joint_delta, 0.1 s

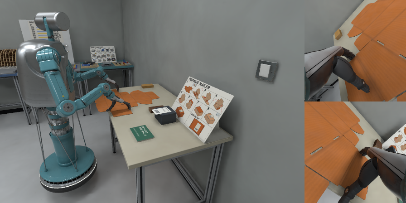R joints 14 28 -25 115 12 -78 32, 450 -211 785, -7 0 -100, 100 2 -7, 96, tips 15 -37 106, 21 130 107, 4 130 108. L joints 15 25 -20 113 12 -80 28, 468 231 798, -6 0 -100, -100 -2 6, 96, tips 15 12 123, 21 -106 124, 4 -107 125. Torso joints 300. Base. Camera 270 -1383 1366, 33 86 -40, 93 -36 1

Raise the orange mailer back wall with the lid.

R497501501505499498501500t500500500i500501499m500500500 L498501501504501497501500t500499500i500500500m500502500 B495500500
